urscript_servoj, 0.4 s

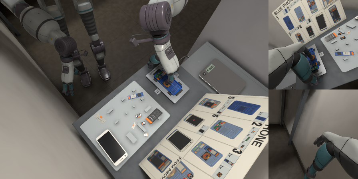R joints -12 12 -29 105 -37 -66 78, 336 -122 573, 0 1 -100, 82 -57 0, 119, tips 21 -14 152, 30 130 154, 6 130 154. L joints 33 49 -39 117 23 -89 69, 587 278 880, -10 -4 -99, -90 -42 11, 53, tips 21 -8 153, 21 -107 154, 9 -54 92. Torso joints 550. Base. Camera 832 25 1482, -33 19 -93, 38 92 5
servoj([-0.2023, 0.2175, -0.5063, 1.8245, -0.6519, -1.1599, 1.3546]) # right
rq_move(0) # right
set_thumb([0.021, -0.014, 0.152]) # right
set_index([0.030, 0.130, 0.154]) # right
set_middle([0.006, 0.130, 0.154]) # right
servoj([0.5838, 0.8482, -0.6773, 2.0484, 0.4000, -1.5487, 1.2076]) # left
rq_move(142) # left
set_thumb([0.021, -0.008, 0.153]) # left
set_index([0.021, -0.107, 0.154]) # left
set_middle([0.009, -0.054, 0.092]) # left
set_torso([0.550])
set_base([0.000, 0.000, 0.0000])

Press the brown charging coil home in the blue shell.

servoj([-0.1971, 0.2159, -0.5060, 1.8259, -0.6512, -1.1631, 1.3510]) # right
set_middle([0.006, 0.130, 0.155]) # right
servoj([0.5795, 0.8418, -0.6810, 2.0300, 0.4041, -1.5385, 1.2027]) # left
rq_move(140) # left
set_index([0.022, -0.109, 0.155]) # left
set_middle([0.009, -0.055, 0.092]) # left
set_torso([0.549])
set_base([0.000, 0.000, -0.0001])
